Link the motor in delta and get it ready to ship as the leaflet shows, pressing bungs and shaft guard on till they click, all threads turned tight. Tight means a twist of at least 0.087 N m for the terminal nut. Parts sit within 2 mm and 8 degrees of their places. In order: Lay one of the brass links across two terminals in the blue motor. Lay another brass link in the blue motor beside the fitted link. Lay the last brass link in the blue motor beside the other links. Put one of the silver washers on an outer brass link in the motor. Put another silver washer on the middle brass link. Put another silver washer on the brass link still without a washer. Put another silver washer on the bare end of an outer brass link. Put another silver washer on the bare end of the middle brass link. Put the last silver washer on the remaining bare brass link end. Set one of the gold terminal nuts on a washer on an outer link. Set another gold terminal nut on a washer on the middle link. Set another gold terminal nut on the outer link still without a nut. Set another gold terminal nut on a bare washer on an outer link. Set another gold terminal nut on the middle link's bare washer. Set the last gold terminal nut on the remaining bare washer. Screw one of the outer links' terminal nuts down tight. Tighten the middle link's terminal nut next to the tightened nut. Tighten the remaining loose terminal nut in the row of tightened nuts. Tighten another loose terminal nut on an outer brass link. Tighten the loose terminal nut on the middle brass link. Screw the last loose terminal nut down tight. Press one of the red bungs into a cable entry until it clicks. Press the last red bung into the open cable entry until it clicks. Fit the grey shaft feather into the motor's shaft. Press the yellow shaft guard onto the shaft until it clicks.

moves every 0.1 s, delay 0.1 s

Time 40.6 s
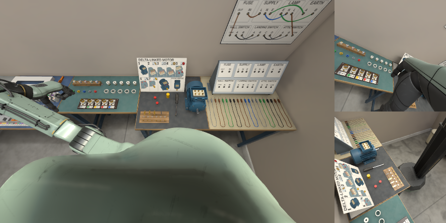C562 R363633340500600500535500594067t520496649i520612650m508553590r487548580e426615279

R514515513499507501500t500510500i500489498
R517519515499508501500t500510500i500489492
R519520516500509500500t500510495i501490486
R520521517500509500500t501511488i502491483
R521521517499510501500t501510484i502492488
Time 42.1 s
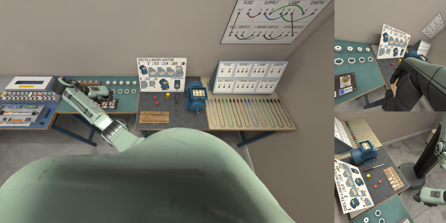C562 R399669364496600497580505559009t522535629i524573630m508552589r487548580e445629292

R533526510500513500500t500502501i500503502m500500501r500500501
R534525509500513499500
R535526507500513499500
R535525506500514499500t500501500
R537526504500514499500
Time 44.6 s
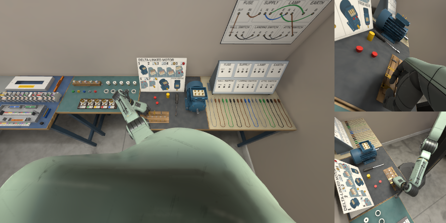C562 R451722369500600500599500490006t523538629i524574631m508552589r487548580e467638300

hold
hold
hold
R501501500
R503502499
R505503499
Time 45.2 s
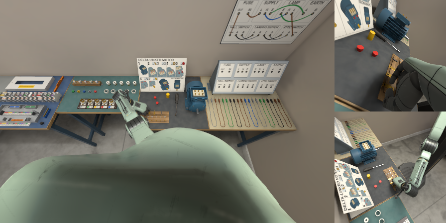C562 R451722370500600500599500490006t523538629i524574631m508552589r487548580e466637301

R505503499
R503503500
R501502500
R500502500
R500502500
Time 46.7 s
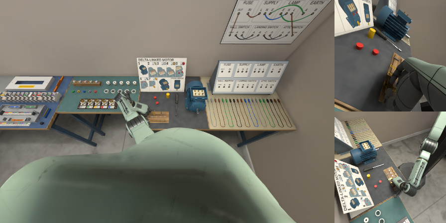C562 R453726369500600500599500490006t523538629i524574631m508552589r487548580e466637302

R500500500
hold
hold
hold
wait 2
R501500499
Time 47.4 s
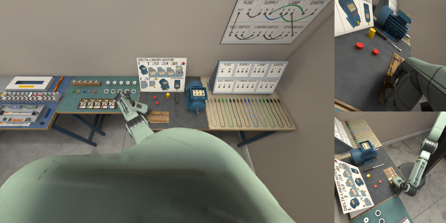C562 R453726369500600500599500490006t522538629i524574630m508552589r487548580e466637302

Ri500501501
hold
Ri499502501
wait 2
Rt500503500i500497500
Rt500505500i501495500
hold
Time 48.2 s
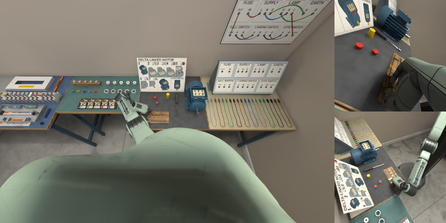C562 R453726369500600500599500490005t523539629i524574631m508552589r487548580e467637302

Rt500503500i501495500
Rt499502500i500495500
Rt500498500i500499500
Rt500501498i500498498m500500499r500500499
Rt501504497i501497497m500500496r500500496
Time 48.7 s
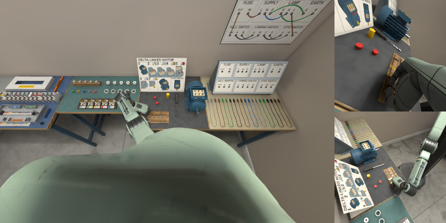C562 R453726369500600500599500490000t522542630i524569631m508552589r487548580e467637302

Rt501505497i501496497
Ri501496498m500500496r500500496
Rt501506497i501495498m500500496r500500497
Rm500500496r500500497
Rt500506498m500500496r500500497
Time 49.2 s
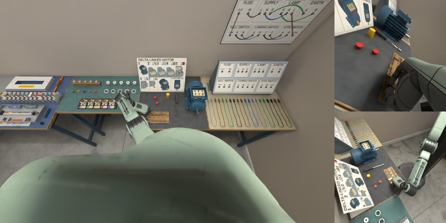C562 R453726369500600500599500490000t523542628i525569630m508553584r487548575e467637302

Rm500500496r500501497
hold
R501496500m500500497r500501497
R501489500
R506481502m500501498r500501498
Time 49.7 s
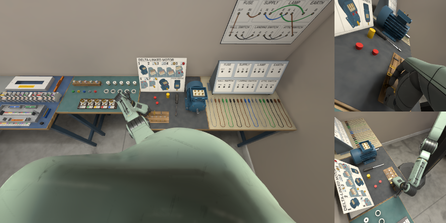C562 R453725369500600500599500490000t522542629i525569630m508553578r487549571e467638301

R514475507
R524472511499500501500m500501499r499502499
R533470515499500502500
R538470518500499502500
R540471518
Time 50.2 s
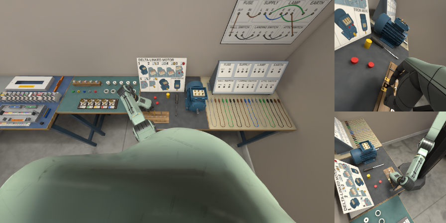C562 R463711374498600500599502490000t522542629i525569630m508554576r486551568e475643299

R540472516500500501500
R541474515
R543476514500500500500
R544476514
R545477513
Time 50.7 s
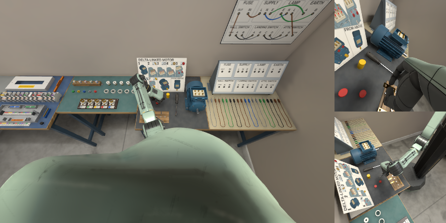C562 R485696383495600500599505491000t522542629i525569630m508554576r486552568e486645301

R545479511501500500500
R546480509
R547481508
R548483507
R549484506500500498500
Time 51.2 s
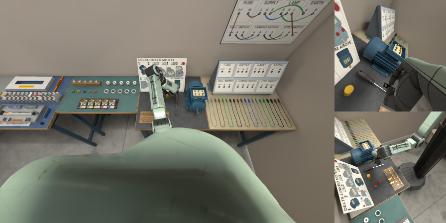C562 R510684389495600500599505491000t522542629i525569630m508554576r486552568e496644304

R549486504
R549487502500500498500
R549489501500500498500
R550492500500501497500
R547495498
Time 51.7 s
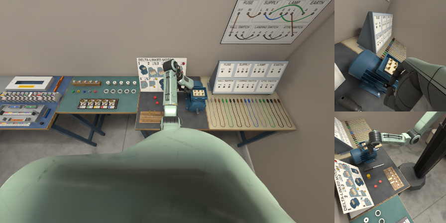C562 R538677391497600500600503491000t522542629i525569630m508554576r486552568e507643307

R540497497500500498500
R528502498500500498500
R513509499
R502510500
R499506500
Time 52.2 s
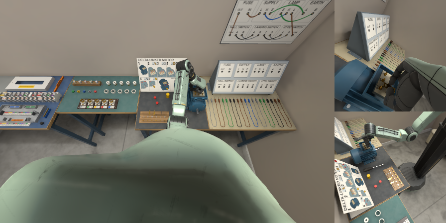C562 R556677390499600499600501490000t522542629i525569630m508554576r486552568e514642307

hold
hold
hold
R500500501500501500500
R500501502
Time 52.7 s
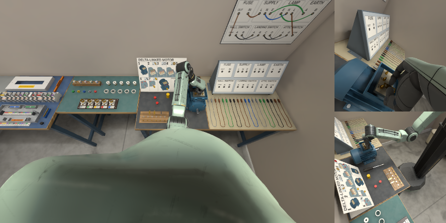C562 R556679390500600500600500490000t522542629i525569630m508554576r486552568e514643306

R499502502500501500500
R499502502500501500500
R500501501500501500500
hold
R500501500
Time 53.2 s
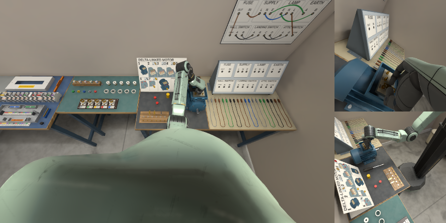C562 R556680391500600500599500488000t522542629i525569630m508554576r486552568e514642307

hold
hold
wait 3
R500501500
R501501500
R500502500
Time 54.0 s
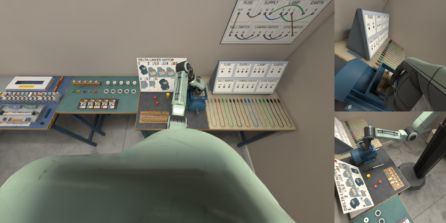C562 R556680391500600500599500488000t522542629i525569630m508554576r486552568e514642307

R500503500
R500504500
R500504500
hold
hold
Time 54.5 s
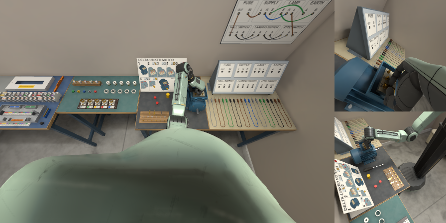C562 R556682391500600499599500488000t522542629i525569630m508554576r486552568e514642307

hold
Rt500503499i500497499
Rt501500500i500499500
Rt500499500i500501500
hold
Rt500498500i500502500
Rt500496500i499505500m500499505r500498505
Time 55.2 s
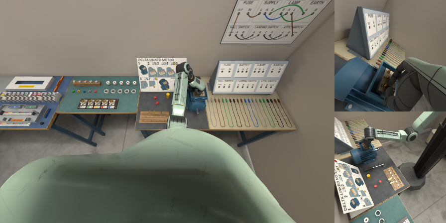C562 R556682391500600500599500488001t523541629i525570630m508554576r486552568e514642307

Rt500497500m500500507r500499506
Rm500500507r500499506
Rm500500507r501499506
Rm500499506r501499505
Rr500499504
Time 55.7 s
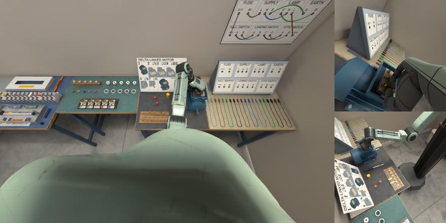C562 R556682391500600500599500488006t522538629i524574630m508553586r486549576e514642307

Rm500500502r500499502
Rm500500502
Rm500500501
hold
R499495500
R497487500
R485486500
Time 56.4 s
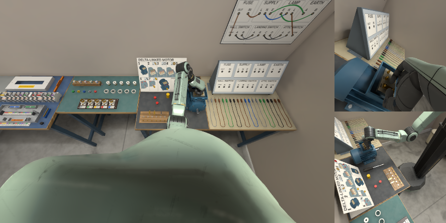C562 R556680391500600500599500488006t522538629i524574631m508552589r487548579e514642307

R465495500501500501500
R451503500501499502500
R446507499
R446510497500499502500
R448513495
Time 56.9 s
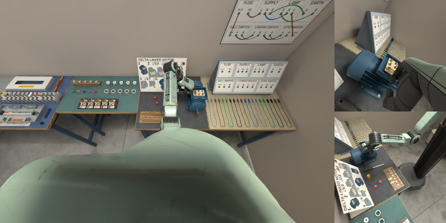C562 R534680391498600501599502489006t522538629i524574631m508552589r487548579e506643306

R449515493
R449517492
R449519491499499501500
R450521489
R452523488
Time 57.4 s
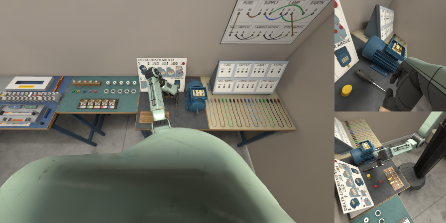C562 R505689386497600500600503490006t522538629i524574631m508552589r487548579e494645302

R454524487
R455526485
R455528484500500500500
R457529483
R459530482499500499500
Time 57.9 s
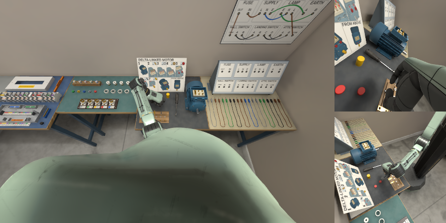C562 R479704378498600500600502490006t522538629i524574631m508552589r487548579e484646298

R462531482
R464530483500500499500
R474526487
R488521493
R497514497
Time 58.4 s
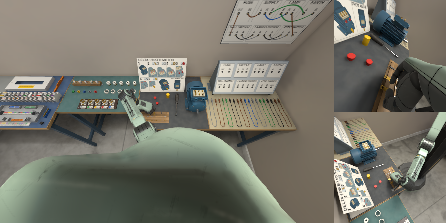C562 R462720369501600500600499490006t522538629i524574631m508552589r487548579e474644296

R500505500
hold
hold
hold
R504504500
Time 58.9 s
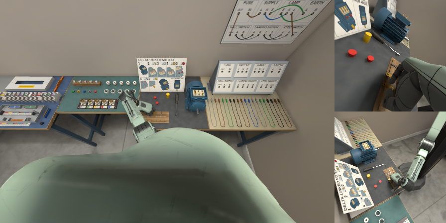C562 R461722369500600500600500490006t522538629i524574631m508552589r487548579e474644297

R507508499
R506508499
R503506500
R501504500
hold
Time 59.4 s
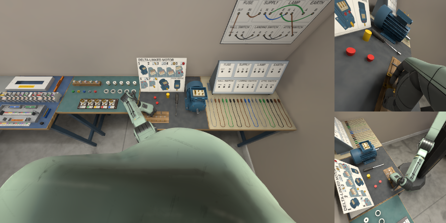C562 R463726369500600500600500490006t522538629i524574631m508552589r487548579e474644297

hold
Rt500502499i500498500
Rt500505499i500495500
Rt500505500
Ri501495500
Rt500502500i501495500
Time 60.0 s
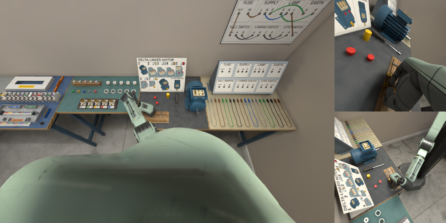C562 R463726369500600500600500490000t523542629i524570631m508552589r487548579e474644297

Rt500498500i500499500
Rt500501498i500498498m500500499r500500499
Rt500504497i500497497m500500496r500500497
Rt501507497i501494497r500500496
Rm500500496
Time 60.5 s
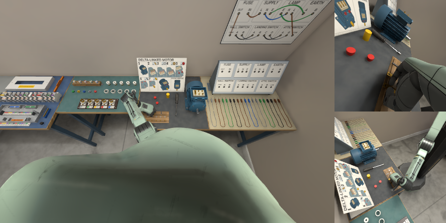C562 R463726369500600500600500490000t522542628i524569630m508552587r487548577e474644297

Rm500500496r500500497
Rm500500496r500500497
Rm500500496r500500497
R500499500m500500496r500501497
R500492500m500500496r500501497
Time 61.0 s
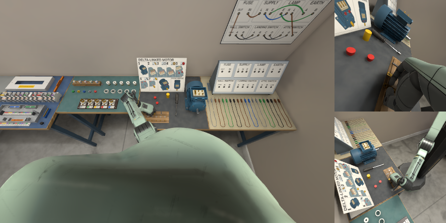C562 R463726369500600500600500490000t522542629i524568631m508553581r487548572e474644297

R502484500
R513478503m500501497r500501497
R526474505
R537473508
R544473509r500502499
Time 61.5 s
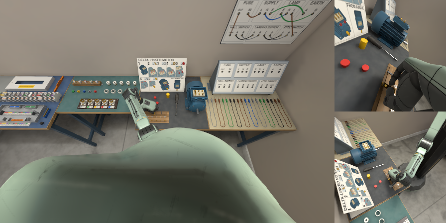C562 R471715371500600500600500490000t522542629i524568631m508554576r487550568e479647294

R546473510
R546473510
R546473510
R546473510
R546473510
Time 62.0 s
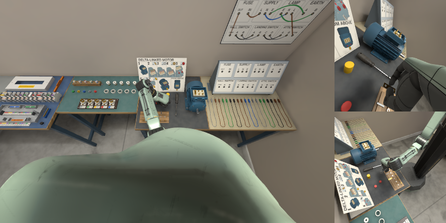C562 R496700376499600500600501490000t522542629i524568631m508554576r487552567e490650293

R546473510
R546474510
R546475510
R546476510
R547477510
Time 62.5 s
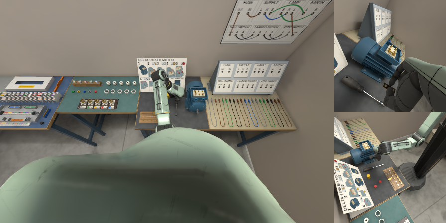C562 R522685382499600500600501490000t522542629i524568631m508554576r487552567e499649297

R548478511
R549481511
R550486511
R550492510
R546497509
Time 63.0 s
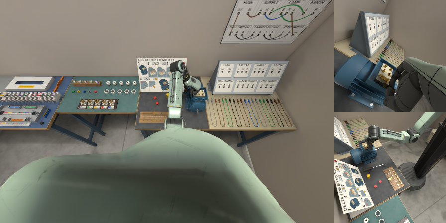C562 R549675388499600500600501490000t522542629i524568631m508554576r487552567e510645304

R538502508
R522508505
R508512502
R500509500
hold
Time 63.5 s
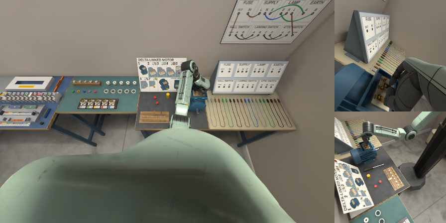C562 R563678390500600499600500490000t522542629i524568631m508554576r487552567e517641307

R499500500
hold
hold
R501502501
R501503501500501500500
